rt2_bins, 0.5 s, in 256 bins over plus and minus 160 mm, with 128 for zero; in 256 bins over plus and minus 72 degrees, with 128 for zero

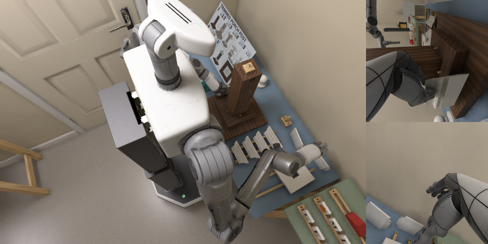R 542 -298 902, 37 0 -93, 93 1 37, 104, tips 9 -10 133, 25 112 135, 7 113 135, -11 113 131. L 399 212 776, 78 -10 -61, 8 99 -6, 0, tips 17 -40 134, 18 -59 135, 7 -49 67, -11 -46 60. Base. Camera -9 -349 1997, 8 36 -93, 92 -39 -8

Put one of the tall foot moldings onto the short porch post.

0 128 128 128 128 128 128 0 128 128 128 128 128 128 128 128 128 128 128 128 128 127 123 129 127 128 255 128 128 128 128 128 128 128 128 128 128 128 128 128 128 128
